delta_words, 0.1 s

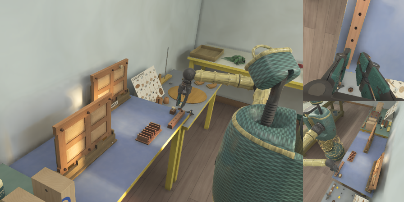R 282 883 1690, -11 99 4, -88 -11 45, 24. Base. Camera 995, 4 46 89, 100 -8 0

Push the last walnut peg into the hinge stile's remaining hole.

R right 21 down 21 away 30 tipnear 2 tipright 5 B500500500
